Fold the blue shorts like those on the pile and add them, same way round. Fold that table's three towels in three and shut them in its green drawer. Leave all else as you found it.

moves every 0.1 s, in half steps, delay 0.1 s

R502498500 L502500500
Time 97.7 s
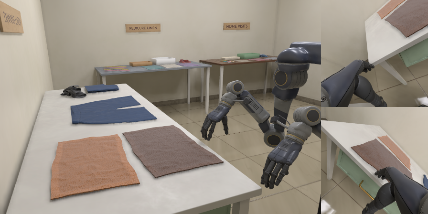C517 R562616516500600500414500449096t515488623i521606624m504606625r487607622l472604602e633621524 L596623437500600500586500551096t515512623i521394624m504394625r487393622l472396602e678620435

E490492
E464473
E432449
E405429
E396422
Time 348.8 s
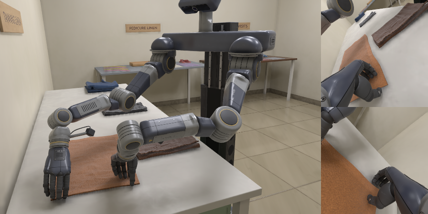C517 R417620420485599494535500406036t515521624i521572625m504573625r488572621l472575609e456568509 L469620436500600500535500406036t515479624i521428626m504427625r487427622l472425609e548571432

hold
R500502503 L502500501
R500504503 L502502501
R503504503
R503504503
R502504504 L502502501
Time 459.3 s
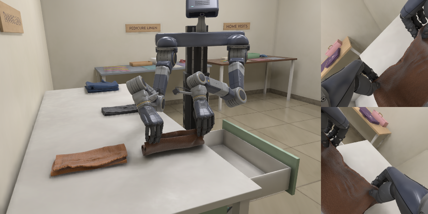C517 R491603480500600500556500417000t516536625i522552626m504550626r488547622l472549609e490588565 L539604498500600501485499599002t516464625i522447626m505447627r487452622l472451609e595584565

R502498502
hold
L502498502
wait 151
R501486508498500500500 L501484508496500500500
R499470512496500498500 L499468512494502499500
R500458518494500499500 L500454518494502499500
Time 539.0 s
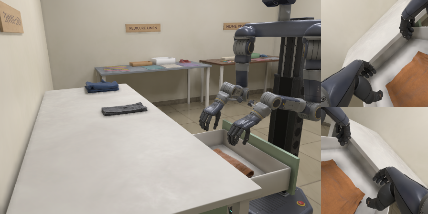C517 R563619556484598492425483437053t515513624i521581625m504580625r487581622l473583609e628599641 L586619510484598493596517524053t515487624i521419625m504419625r488419621l473417609e686599547

R512432512498492504500 L523432518498492504500
R508434512499494502500 L520434519499492502500
R506446511499494502500 L516446518499494502500
R504462506 L512462512
R503480503499498502500 L508480508
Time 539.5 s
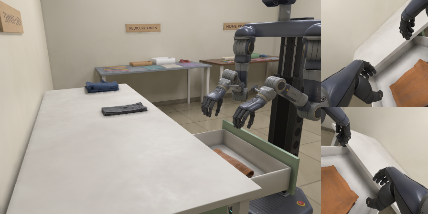C517 R565602559482598490429480432053t515513624i521581625m504580625r487581622l473583609e625599639 L591602515482598490593520529053t515487624i521419625m504419625r488419621l473417609e686599547

hold
R502498501
hold
B500499500
B499495503
B498487508
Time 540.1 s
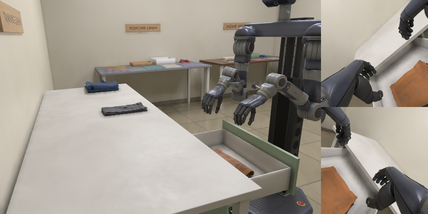C517 R565601559481598490430480432053t515513624i521581625m504580625r487581622l473583609e625599639 L592601515482598490594520529053t515487624i521419625m504419625r488419621l473417609e686599548

B496477514
B494468519
B493460523
B493452527
B492446532
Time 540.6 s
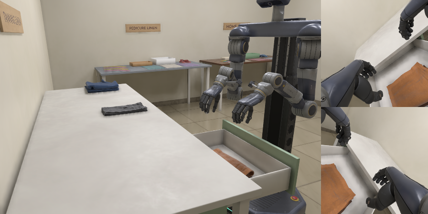C517 R562600567482598489435480427053t515513624i521581625m504580625r487581622l473583609e614599653 L591601525483598489591520536053t515487624i521419625m504419625r488419621l473417609e682599566

B491441535
B490437537
B490435539
B490433540
B490433539
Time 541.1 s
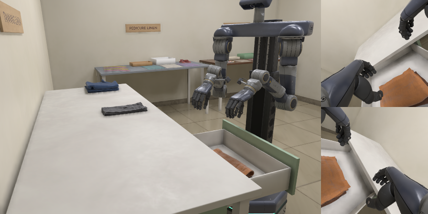C517 R552600583484598486446479419053t515513624i521581625m504580625r487581622l473583609e591599675 L587600545484598487585520548053t515487624i521419625m504419625r488419621l473417609e671599599

B490434539
B491437537
B491441535
B492446532
B492453528
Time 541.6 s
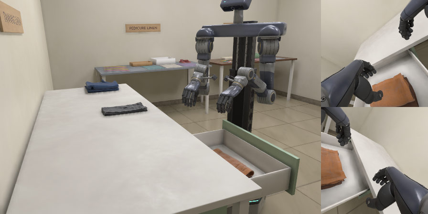C517 R540601597486598484458480412053t515513624i521581625m504580625r487581622l473583609e566599694 L579601565487598485578520560053t515487624i521419625m504419625r488419621l473417609e656599629

B493460524
R504498499500500500500 B495468519
R506498500 B496477514
B497486508
hold
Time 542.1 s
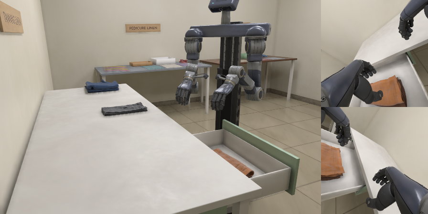C517 R533601604488598483464479409053t515513624i521581625m504580625r487581622l473583609e555599701 L575600575488598484573520565053t515487624i521419625m504419625r488419621l473417609e648599642

B499496503
B496491506
B493483510
L495496507497500500500 B490475513
B487469517
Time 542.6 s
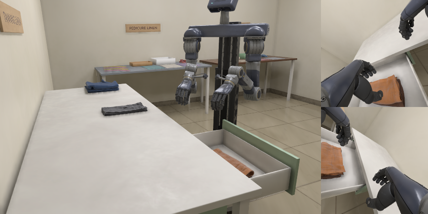C517 R532601606488598483467480408053t515513624i521581625m504580625r487581622l473583609e549599706 L575601578488598484571520567053t515487624i521419625m504419625r488419621l473417609e645599650

L497498505 B485463521
B483458524
R500500500 B481453527
B480449529
B479445532
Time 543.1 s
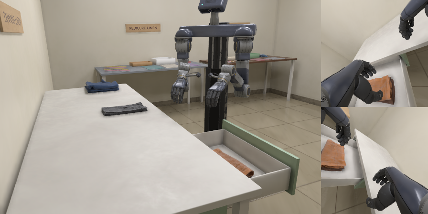C517 R524601619489598482475480405053t515513624i521581625m504580625r487581622l473583609e532599720 L569601595489598482565521573053t515487624i521419625m504419625r488419621l473417609e632599674

B477441534
B475438535
B475436536
B475435537
B475434538
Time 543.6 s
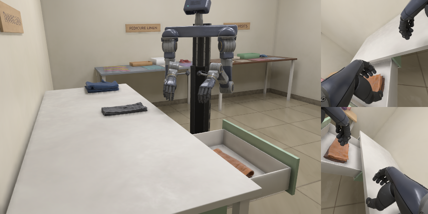C517 R511600637492598480488479403053t515513624i521581625m504580625r487581622l473583609e505599738 L559600619492598480555521581053t515487624i521419625m504419625r488419621l473417609e611599706

B474434538
B474434538
B475436537
B476438535
B477441533
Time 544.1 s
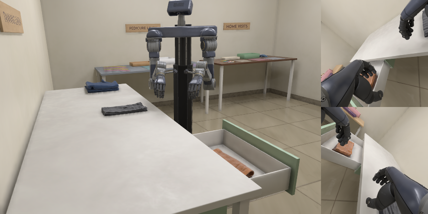C517 R495600653495598479502479402053t515513624i521581625m504580625r487581622l473583609e475599752 L545600642495598479542521588053t515487624i521419625m504419625r488419621l473417609e584599735

B478444532
B480448530
B481453527
B483459524
B485464521
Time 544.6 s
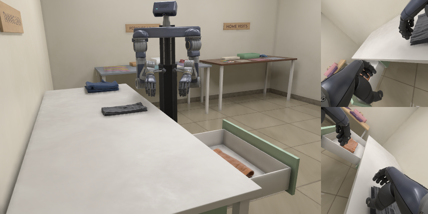C517 R480601664498598479513480403053t515513624i521581625m504580625r487581622l473583609e450599760 L531601659498598479532521592053t515487624i521419625m504419625r488419621l473417609e561599755

B488470517
B490476514
B493482510
B496489506
hold
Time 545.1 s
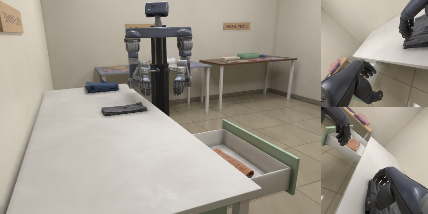C517 R473601669499598479518479404053t515513624i521581625m504580625r487581622l473583609e439599762 L524600666499598479527521594053t515487624i521419625m504419625r488419621l473417609e549599763

hold
hold
hold
hold
hold
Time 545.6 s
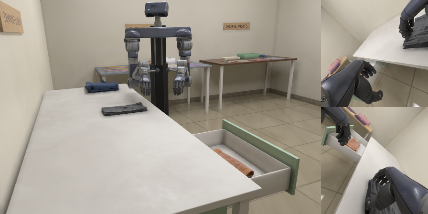C517 R473601669499598479519480404053t515513624i521581625m504580625r487581622l473583609e439599762 L525601666498598479527521594053t515487624i521419625m504419625r488419621l473417609e549599763

hold
hold
R488498492502498500500 L487498496502498500500
R472498481504494501500 L471498489504494499500
R455500468506492501500 L456500482506492501500
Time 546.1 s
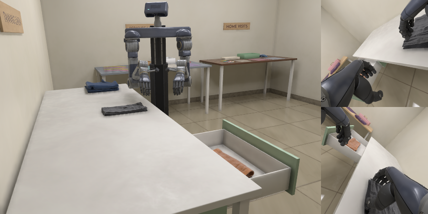C517 R471600667499598480520480404053t515513624i521581625m504580625r487581622l473583609e440599760 L522600666499598480526519595053t515487624i521419625m504419625r488419621l473417609e551599759

R445502459506490501500 L443500476506490501500
R441500456509490502500 L436500475508488500500
R441500458509490502500 L436498475508488500500
R443500458509488502500 L438500475508488500500
R443500458508488500500 L439500477509488502500
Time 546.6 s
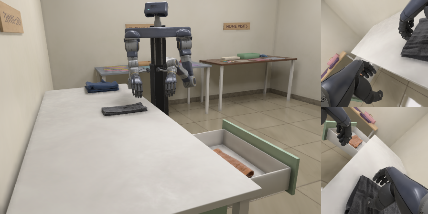C517 R456601656499599488529488405053t515513624i521581625m504580625r487581622l473583609e439598747 L507601659500599488516512598053t515487624i521419625m504419625r488419621l473417609e554594738

R441500458506490501500 L439500477509488502500
R441500458507490503500 L440500475508488500500
R443500458509490502500 L440502475508488500500
R445502457509490502500 L441502477509490502500
R443504458507490503500 L441504477509490502500
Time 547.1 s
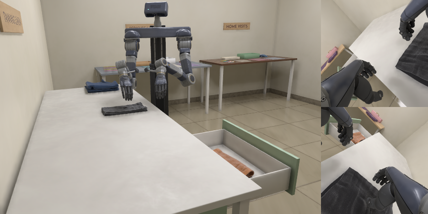C517 R440602644498600496539497408053t515513624i521581625m504580625r487581622l473583609e434593731 L490602652501600496504504600053t515487624i521419625m504419625r488419621l473417609e546586721

R443506458507488503500 L441506477506488501500
R445510457508488500500 L441510477506488501500
R445512457508490500500 L441512477508488500500
R445514459507490503500 L441514477509490502500
R448514461507490503500 L445514476507490503500
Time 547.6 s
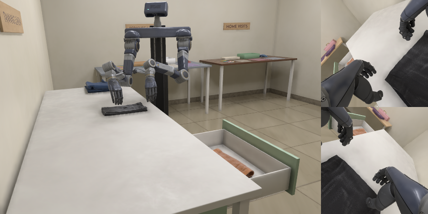C517 R425605632497600504549505413053t515513624i521581625m504580625r487581622l473583609e427583718 L473605645500600505493495600053t515487624i521419625m504419625r488419621l473417609e532576711

R458512469505492503500 L456514482504492501500
R470508479502494502500 L470508489504494501500
R486502490 L485504497
R498498498
hold
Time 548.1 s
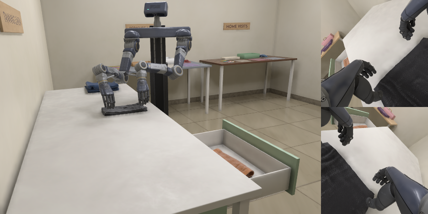C517 R416608625496600507554508416053t515513624i521581625m504580625r487581622l473583609e423578712 L463608641499600509487491599053t515487624i521419625m504419625r488419621l473417609e524571708

L504498501
hold
hold
L504498501
R505498503 Le505494493
hold
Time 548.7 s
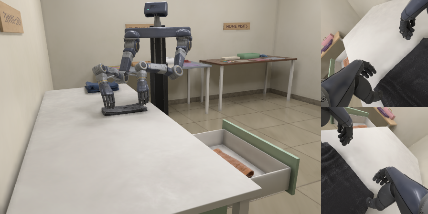C517 R416608625495600507554508416053t515513624i521581625m504580625r487581622l473583609e423578712 L464608641499600509487491599053t515487624i521419625m504419625r488419621l473417609e525571708

L502498502
hold
hold
R500510502502502500500 L502512502
R500524502 L502526502
R503532504500502502500 L502532502
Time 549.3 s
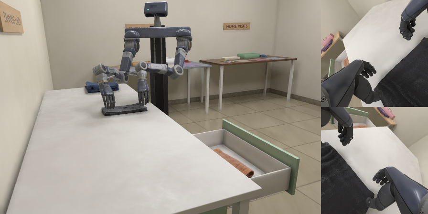C517 R416610626496600508553509416053t515513624i521581625m504580625r487581622l473583609e423578712 L464610641499600509487491599053t515487624i521419625m504419625r488419621l473417609e525571708

R503532504500502502500 L500532502498502498500
R503530504500502500500 L501532504
R502528502 L503528504
R502516502 L502518502
hold
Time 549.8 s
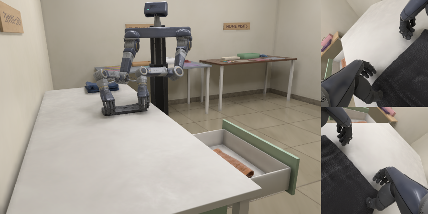C517 R416618626495600508552509415053t515513624i521581625m504580625r487581622l473583609e424580714 L464618641500600508488492599053t515487624i521419625m504419625r488419621l473417609e525573710

R500498502
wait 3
R502498502
R502502502 L503502504
hold
R503502504 L502502502
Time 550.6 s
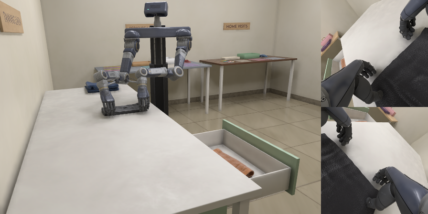C517 R416619626495600508552509415053t515513624i521581625m504580625r487581622l473583609e424580714 L464619641499600508488492599053t515487624i521419625m504419625r488419621l473417609e525573710

L502502502
R501502504
R500502502 L502502502
R500504502 L502502502
L500502502
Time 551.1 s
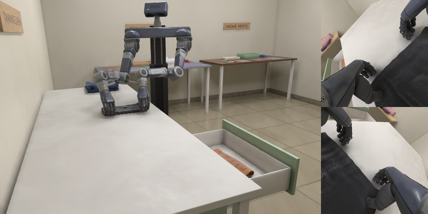C517 R416620626495600508552509415052t515513624i521581625m504580625r487581622l473583609e424580714 L464620641499600508488492599053t515487624i521419625m504419625r488419621l473417609e525573710

R503502504 L501504504t500499501
R503502504
Lt500500501
hold
R500502502
L502502502t500501500
hold
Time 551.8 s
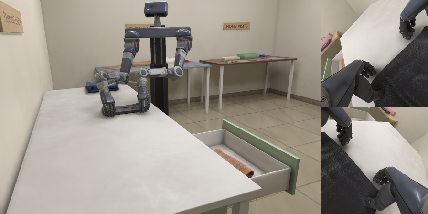C517 R416620626495600508552509415052t515513624i521581625m504580625r487581622l473583609e424580714 L464620641499600508488492599052t515486625i521419625m504419625r488419621l473417609e525573710

hold
R503504504 L502504502t500501499
hold
R502504502t500500501 L503504504
R500506502
L502504502
R501506504 L502506502
hold
